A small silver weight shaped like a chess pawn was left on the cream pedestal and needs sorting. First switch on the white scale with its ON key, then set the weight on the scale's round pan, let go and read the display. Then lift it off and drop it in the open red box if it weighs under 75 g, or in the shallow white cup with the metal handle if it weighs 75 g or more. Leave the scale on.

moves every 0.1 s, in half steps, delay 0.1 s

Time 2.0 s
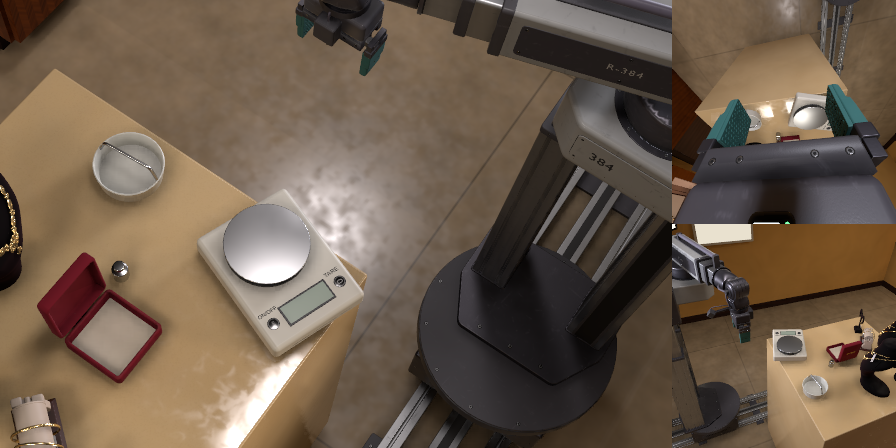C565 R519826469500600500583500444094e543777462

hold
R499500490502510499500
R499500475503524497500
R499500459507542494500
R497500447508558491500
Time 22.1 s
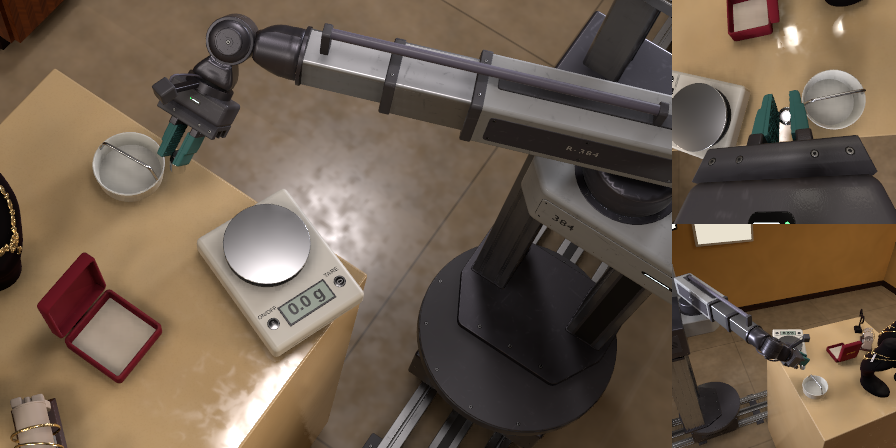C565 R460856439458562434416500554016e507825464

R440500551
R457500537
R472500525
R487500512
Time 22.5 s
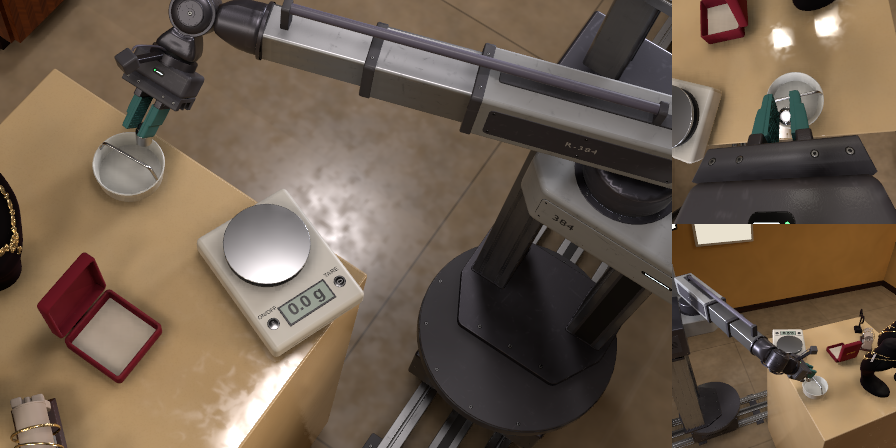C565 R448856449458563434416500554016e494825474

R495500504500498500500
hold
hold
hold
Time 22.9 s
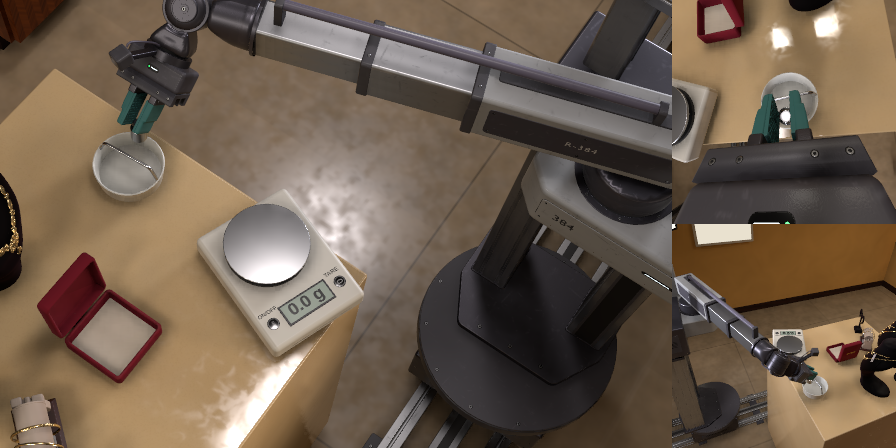C565 R447856450458563434416500554016e491825475

hold
R500504500
R500516500e502518499
R500534500e502532499
R500548500e501544498
R500554500e501546498
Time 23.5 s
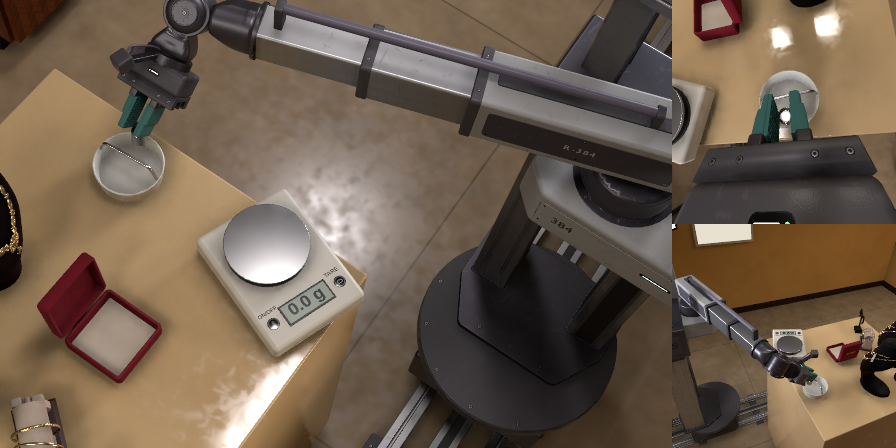C565 R447859450458563434416500554016e491829475

R500552500e501546498
R501544502e502544501
R501530502e504534501
hold
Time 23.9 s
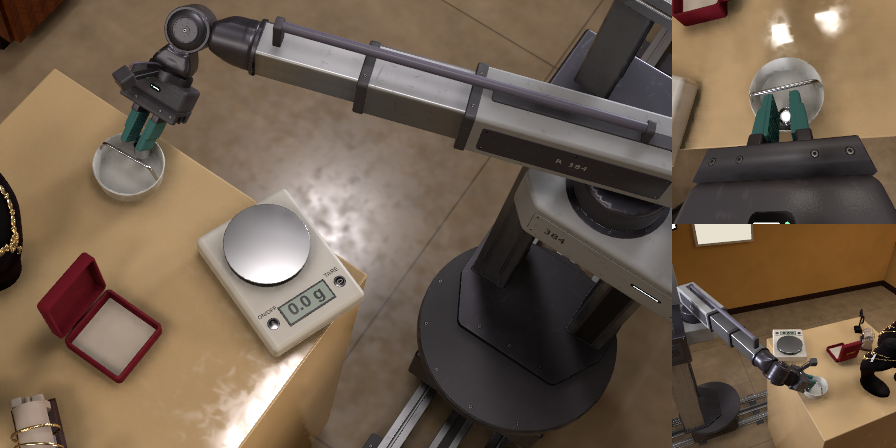C565 R447871450458563434416500554016e491841475

hold
hold
hold
R500500500500500500521
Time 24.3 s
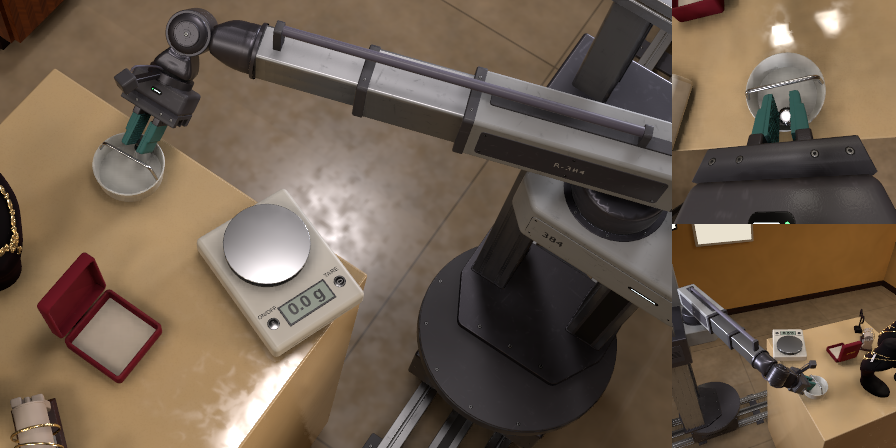C565 R447871450458563434416500554016e491841475

hold
hold
hold
hold
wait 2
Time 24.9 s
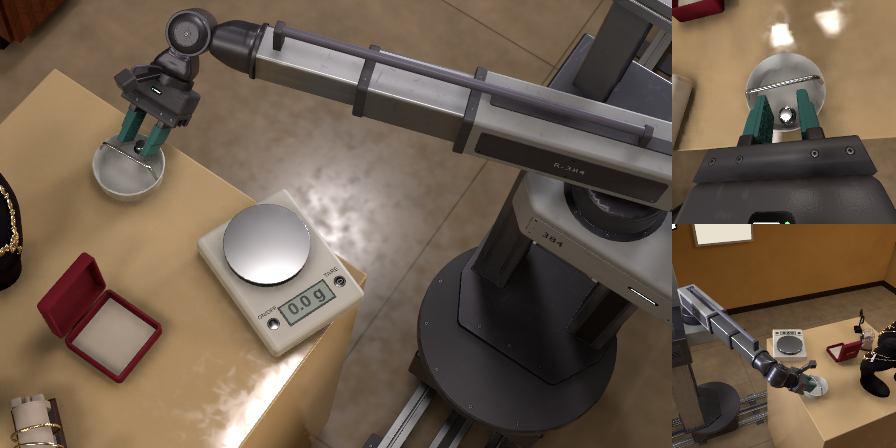C565 R447871450458563434416500554036e491841475

hold
R500498500
R500486500e502488499
R500468500e502468499
R502452499e504456499
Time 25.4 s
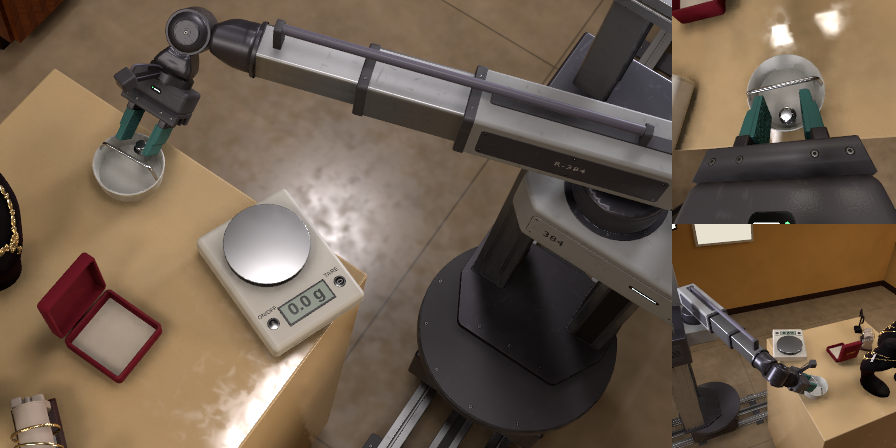C565 R447869450458563434416500554037e491840475

R500446500e504454501
R500446500e502454501
R500450500e502456499
R500462500e501458496
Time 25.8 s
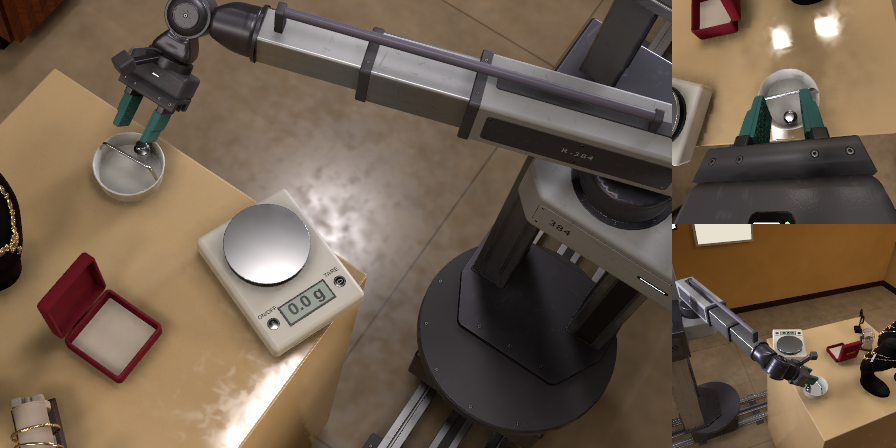C565 R447858450458562434416500554037e492828475

R500480500e499476496
hold
hold
R500500500
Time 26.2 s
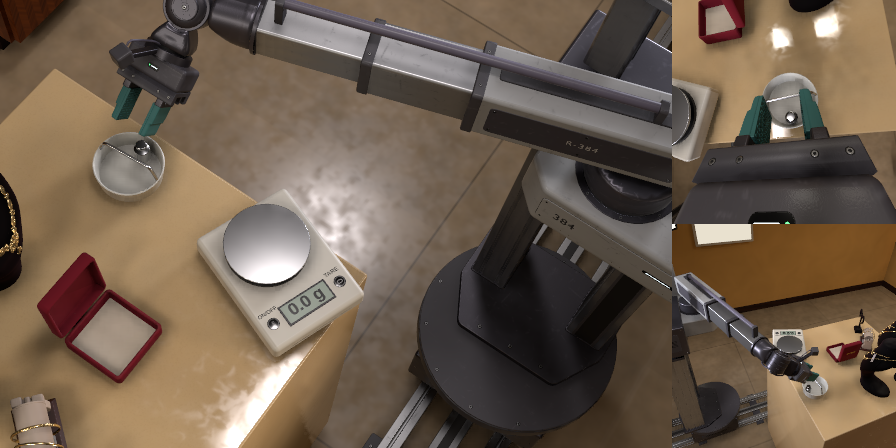C565 R447855450458563434416500554037e492825475

hold
R502500499500500500540
R518504497502500499540
R538506495506500498540
R562510492507500496540
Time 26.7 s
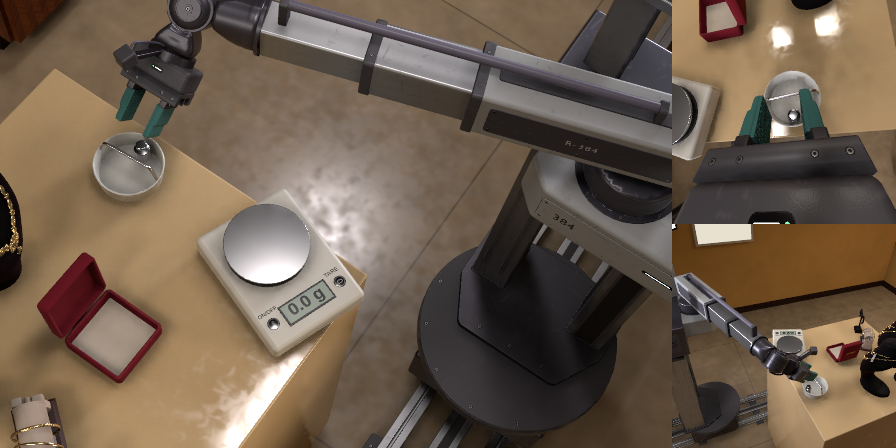C565 R451856449458564435416499554037e495825474

R581514491509500493540
R591516491510500493540
R588516489510500493540
R574514491509500493533
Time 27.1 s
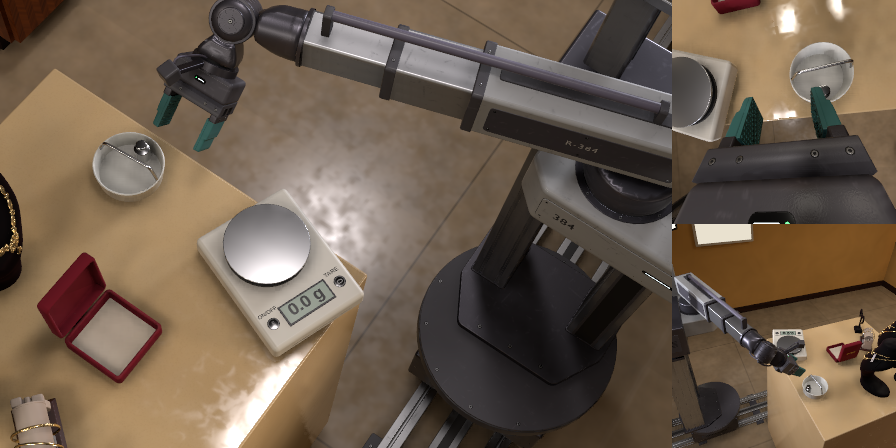C565 R467858448461569439416499554065e508825471

R555510495507500494500
R530506497505500496500
hold
hold
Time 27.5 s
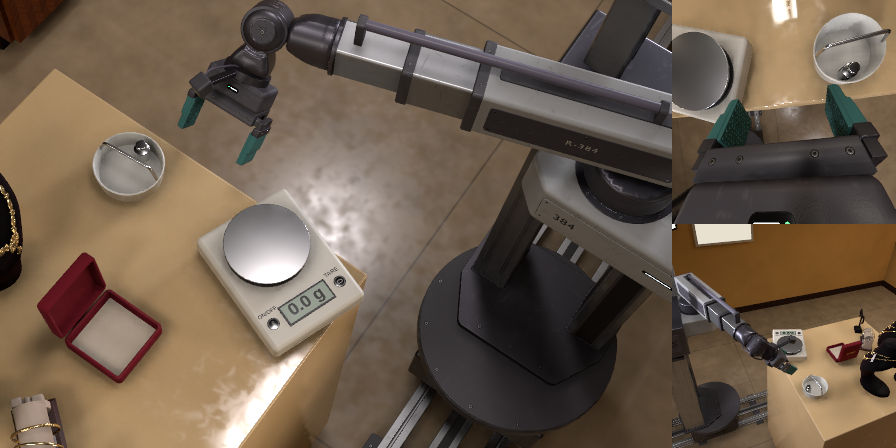C565 R477860447463573443416500554093e519825468

hold
R500500500
hold
hold
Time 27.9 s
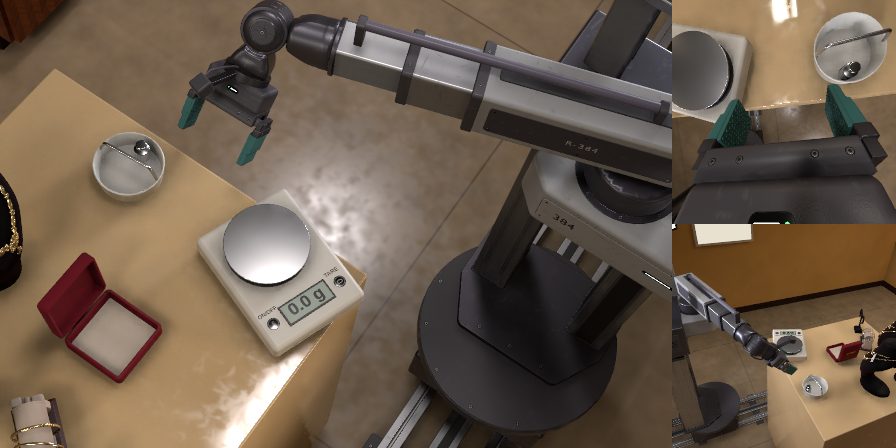C565 R477860447463573443416500554093e519825468

hold
hold
hold
hold
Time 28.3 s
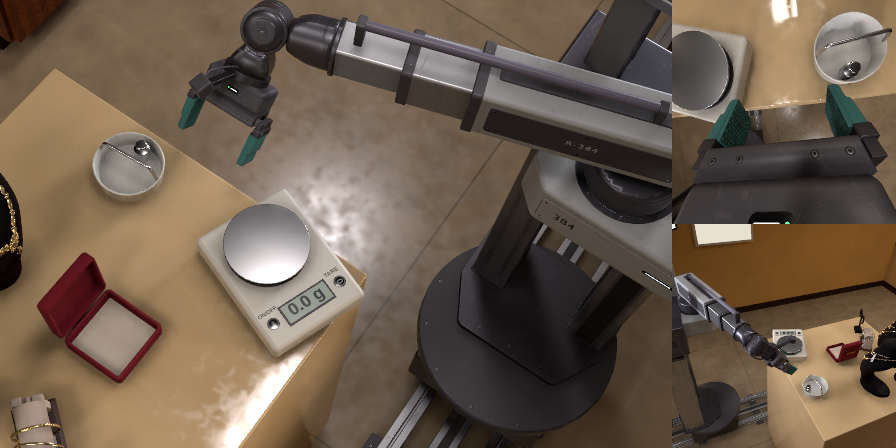C565 R477860447463573443416500554093e519825468

done
